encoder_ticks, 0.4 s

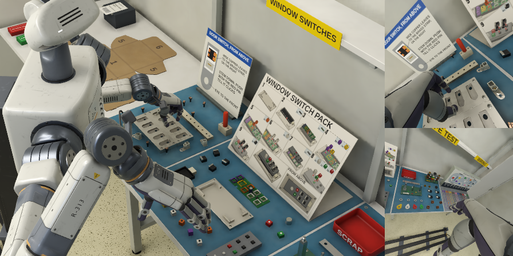R joints 15 88 39 124 98 -105 34, 350 -395 546, 0 0 -100, 100 0 0, 96, tips 15 -12 123, 21 106 124, 4 106 125, -13 107 122, -28 104 102. L joints -41 20 35 119 18 -53 28, 272 524 52, 5 4 -100, -76 -65 -6, 19, tips 15 -23 125, 15 -70 126, 7 -43 74, -9 -40 66, -21 -39 60. Torso joints 829. Base. Camera 423 -1174 1392, -4 78 -63, 100 5 0
2221,3046,2491,3461,3163,848,2435,96,15,-12,123,21,106,124,4,106,125,-13,107,122,-28,104,102,1579,2270,2447,3399,2251,1446,2372,19,15,-23,125,15,-70,126,7,-43,74,-9,-40,66,-21,-39,60,829,0,0,2048

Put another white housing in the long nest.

2222,3045,2492,3462,3164,848,2436,96,15,-12,123,21,106,124,4,106,125,-13,107,122,-28,104,102,1683,2190,2317,3448,2064,1353,2432,19,15,-23,125,15,-70,126,7,-43,74,-9,-40,66,-21,-39,60,829,0,0,2048
